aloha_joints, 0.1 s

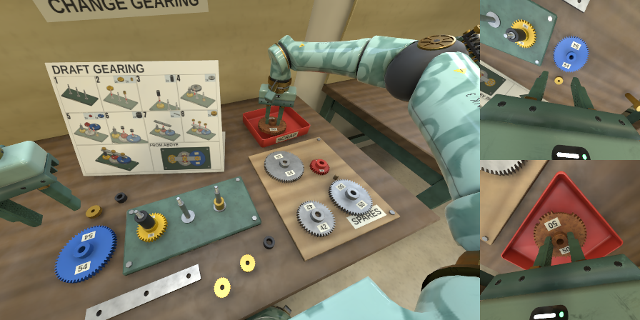R joints 117 37 -114 64 -103 95 -153, 658 -318 41, -1 0 -100, 53 85 -1, 29. L joints 134 55 -105 124 -107 106 -136, 449 227 136, 1 0 -100, -18 98 0, 45. Torso joints 174. Base. Camera 219 -28 412, 62 -23 -75, -35 -94 0
[2.341, 0.958, -1.833, 2.161, -1.866, 1.853, -2.382, 0.41, 2.050, 0.639, -1.982, 1.111, -1.796, 1.653, -2.663, 0.26, 0.174, 0.000, 0.000, 0.000]

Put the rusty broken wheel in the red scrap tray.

[2.340, 0.960, -1.834, 2.163, -1.867, 1.852, -2.382, 0.41, 2.018, 0.641, -1.976, 1.117, -1.800, 1.618, -2.642, 0.16, 0.174, 0.000, 0.000, 0.000]
